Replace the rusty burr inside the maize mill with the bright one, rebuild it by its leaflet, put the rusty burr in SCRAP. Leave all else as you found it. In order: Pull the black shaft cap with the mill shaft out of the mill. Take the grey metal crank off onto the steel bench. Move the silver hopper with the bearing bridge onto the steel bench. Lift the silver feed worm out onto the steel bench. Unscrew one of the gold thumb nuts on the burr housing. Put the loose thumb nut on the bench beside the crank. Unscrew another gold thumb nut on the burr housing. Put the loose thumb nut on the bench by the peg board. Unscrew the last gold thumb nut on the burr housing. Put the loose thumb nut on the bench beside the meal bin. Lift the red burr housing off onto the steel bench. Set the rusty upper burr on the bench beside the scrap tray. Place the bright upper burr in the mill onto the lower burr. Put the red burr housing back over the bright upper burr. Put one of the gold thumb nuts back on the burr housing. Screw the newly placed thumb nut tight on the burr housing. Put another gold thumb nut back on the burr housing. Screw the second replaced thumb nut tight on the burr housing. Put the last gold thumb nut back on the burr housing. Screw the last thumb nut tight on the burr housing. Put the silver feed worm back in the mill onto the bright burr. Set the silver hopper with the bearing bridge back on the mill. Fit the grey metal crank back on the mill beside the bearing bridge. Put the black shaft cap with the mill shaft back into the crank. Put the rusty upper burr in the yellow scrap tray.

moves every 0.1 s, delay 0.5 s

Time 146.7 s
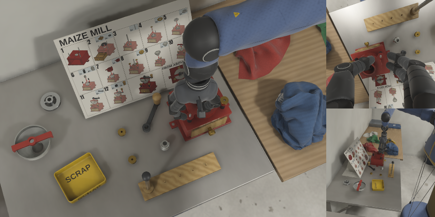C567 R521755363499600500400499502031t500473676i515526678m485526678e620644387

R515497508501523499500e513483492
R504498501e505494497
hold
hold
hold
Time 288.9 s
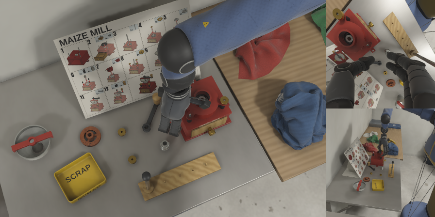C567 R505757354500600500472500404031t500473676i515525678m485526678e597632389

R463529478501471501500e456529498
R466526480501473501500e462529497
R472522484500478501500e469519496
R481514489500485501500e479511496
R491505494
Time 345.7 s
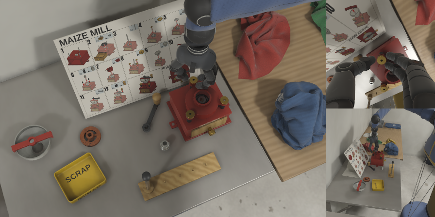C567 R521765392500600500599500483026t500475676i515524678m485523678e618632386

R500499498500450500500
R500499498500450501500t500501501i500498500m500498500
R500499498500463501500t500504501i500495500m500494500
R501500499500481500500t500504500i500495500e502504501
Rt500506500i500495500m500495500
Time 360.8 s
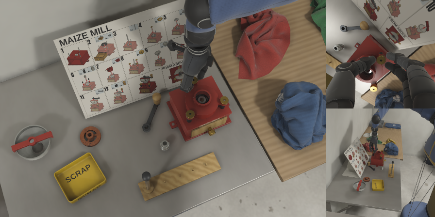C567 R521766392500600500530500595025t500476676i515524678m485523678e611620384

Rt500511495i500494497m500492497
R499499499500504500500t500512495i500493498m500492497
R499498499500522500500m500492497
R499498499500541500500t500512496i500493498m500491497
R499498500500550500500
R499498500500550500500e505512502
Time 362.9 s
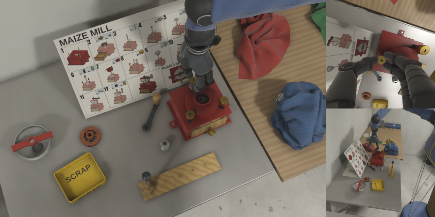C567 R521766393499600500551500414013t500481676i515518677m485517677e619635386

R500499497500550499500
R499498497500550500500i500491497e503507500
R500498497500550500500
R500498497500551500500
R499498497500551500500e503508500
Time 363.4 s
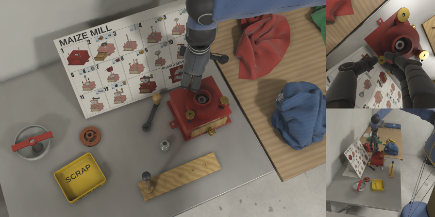C567 R522766393499600500463500407013t500481676i515518677m485517677e622640386

R499498497500550500500
R499498497499550500500
R499498498499551500500e502507500
R498498498500550500500
R498498497500550500500
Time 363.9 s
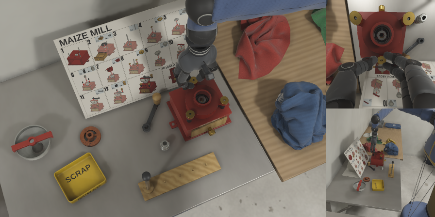C567 R522766392500600501403500474013t500481676i515517677m485516677e623644387

R498498498500550500500e501509501
R498498498500543500500t500507497i500495498m500496498
R498498498500527500500t500501500i500499500m500499500e499498500
R499498498500505500500t500499500i500501500m500501500e498488499
R499497499500480500500t500497500i500503500m500502500e498484499
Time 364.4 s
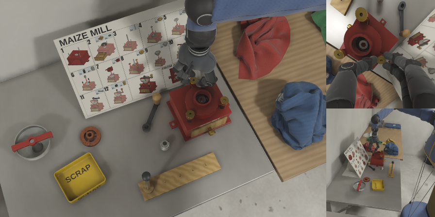C567 R522766392500600500420500560013t500481676i515517677m485516677e623647387

R499497499500464500500t500497500i500504500m500504500
R500497499500456500500e499493500
R501497499500452500500t500498500
R501497500500449500500t500499500m500502500e502492499
R501499500500450500500i500501500m500502500
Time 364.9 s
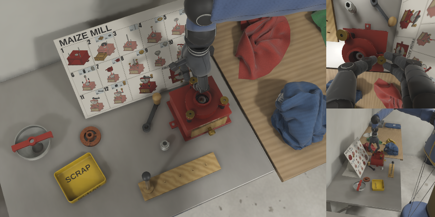C567 R522766392501600500455500589016t500479677i515518677m485517678e623647387

R500498500501450500500e500495500
R499498499501450501500i500502501e499492499
R499499499500450500500m500501501
R500499499500452500500
R499497500500453500500
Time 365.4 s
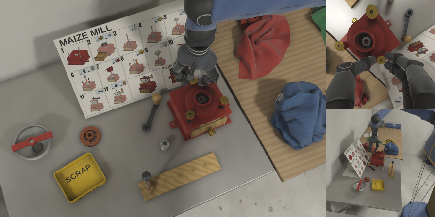C567 R522766392500600500403500525023t500476677i515521677m485521678e622642387

R500499499500453500500
R499499499501452500500
R498498499501450500500
R498498499500449500500
R499498499500450500500e498493500
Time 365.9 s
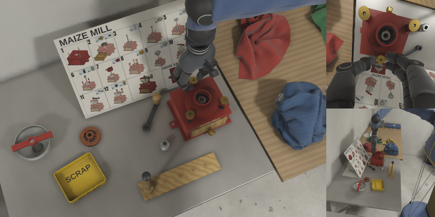C567 R522765392500600500420500440025t500476677i515523678m485523678e621638386

R500499499500451500500
R499499498501450501500i500502500e497491499
R499500498500450501500i500501500
R499498498500450500500
R499498498501450500500e495493500
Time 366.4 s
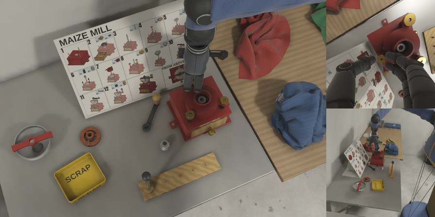C567 R521765393500600500497500400024t500476677i515522678m485523679e619636386

R499499497501449500500m500502500
R500498497500450500500m500503500e496491499
R500498498500450500500m500501500
R500498499500450501500e496490498
R500499498500450501500
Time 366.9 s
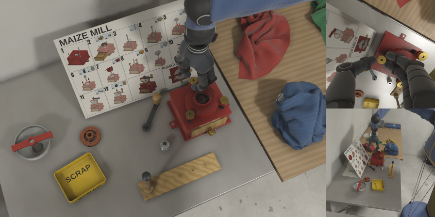C567 R521765393500600499577500436024t500476677i515524678m485521678e617631386

R500498498500450500500
R500498497501450500500e493491499
R500498498501450500500
R500498498500450500500
R501500498500452500500t500503500i500497500m500496500e494491498
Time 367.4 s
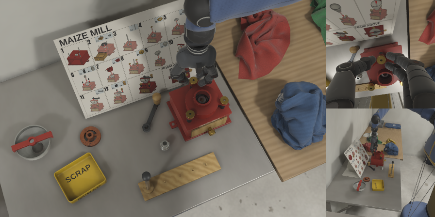C567 R521766392500600499597500523026t500476677i515524678m485524678e614625385

R500500498500467500500t500505500i500495500m500495500e498499500
R500500499500484500500t500505500i500495500m500495500
R500500499t500504500i500495500m500496500
Rt500503499i500499499m500498499
Rt500508497i500496498m500495498
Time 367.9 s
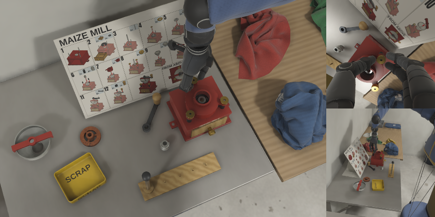C567 R521766392501600500541500591025t500476677i515524678m485523678e611619384

Rt500513494i500493496m500491496
R500498499500502500500i500493497
R500498499500518500500t500514495i500492498m500491497
R499498500500538500500t500513495m500491497
R499498500500549500500
R499498500500551500500
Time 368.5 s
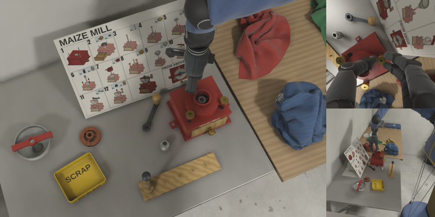C567 R521766391500600499519500598016t500480677i515518677m485518678e610619384

R499498500500551499500e505511502
R499498500500551499500
R499498500500551499500
R500498500500551500500e507512501
R500499499500551500500
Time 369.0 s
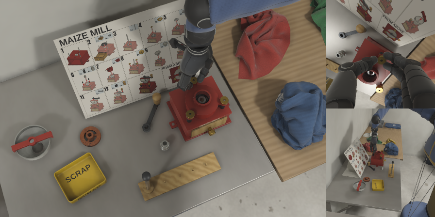C567 R521766392500600499567501575014t500481676i515516677m485517677e613623385

R500498499501550500500
R500498499500550500500e505510501
R500498499500550500500
R500498499500550499500
R500499499500550499500
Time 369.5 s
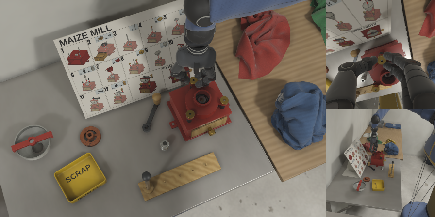C567 R521766392500600499600500491013t500481676i515516677m485517678e616628386

R500498498500551500500e505512501
R500498498500551500500
R500498498500551500500e504508500
R500498498500550500500
R499498498500550500500
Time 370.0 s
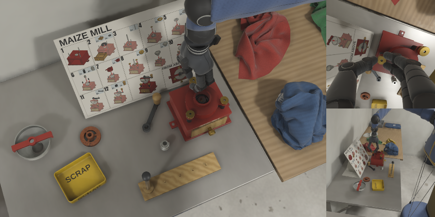C567 R521766393500600500545500411013t500481676i515516677m485517678e619635386

R499498498500551500500e502510501
R499498498500550500500
R499498498500548500500e503507500
R499498498500549500500
R499498498500549500500
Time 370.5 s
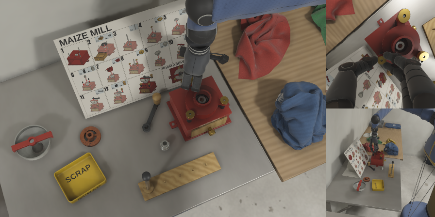C567 R522766393500600500465500406013t500481676i515516677m485517678e621638386

R498498499500549500500e501509501
R498498499500548500500
R498498499500545500500e501505500
R500498499500490500500
Ri500498498m500488496
